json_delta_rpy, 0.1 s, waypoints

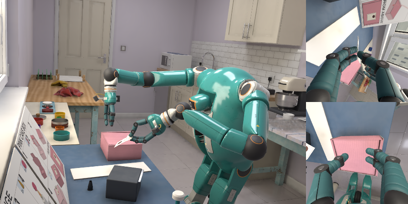R 594 -64 147, 0 24 -97, 1 -97 -24, 41, tips 0 -30 145, 12 29 147, -12 29 146. L 543 168 157, 72 -39 -57, 53 -23 82, 0, tips 0 9 145, 12 -6 146, -12 -5 147. Base. Camera 894 1283 560, -35 -91 -21, -94 34 9

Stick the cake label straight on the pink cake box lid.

{"right": {"position": {"x": -0.5, "y": 4.4, "z": 0.0}, "rotation": {"roll": 0.0, "pitch": -0.1, "yaw": 0.1}, "thumb": {"thumb_x": 0.0, "thumb_y": -0.3, "thumb_z": 0.1}, "index": {"index_x": 0.0, "index_y": 0.2, "index_z": -0.7}, "middle": {"middle_x": 0.0, "middle_y": 0.3, "middle_z": 0.1}}, "left": {"position": {"x": -5.5, "y": -104.3, "z": 10.0}, "rotation": {"roll": 4.2, "pitch": 8.1, "yaw": 11.9}, "thumb": {"thumb_x": 0.0, "thumb_y": -2.7, "thumb_z": -0.1}, "index": {"index_x": 0.0, "index_y": 2.2, "index_z": -0.8}, "middle": {"middle_x": 0.0, "middle_y": 2.7, "middle_z": -1.8}}, "base": {"forward": 0.0, "left": -0.4, "turn_left": 0.1}}
